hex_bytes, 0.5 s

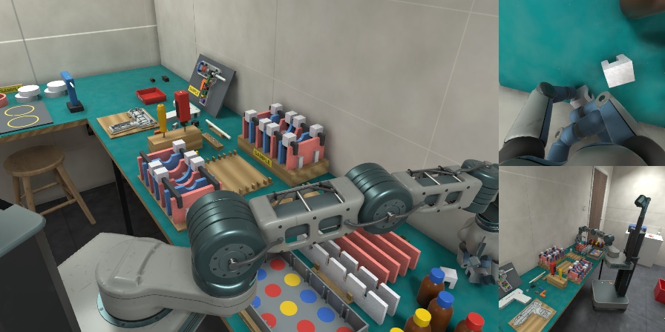R 548 664 615, 21 97 9, -7 -7 99, 34, tips 0 -26 158, -14 0 132, 0 27 158, 23 0 97. Base. Camera 699, 0 53 85, 100 -1 0

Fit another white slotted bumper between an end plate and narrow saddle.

99998141A85181292FCCC8008008008008008008007F3802800800800800800800
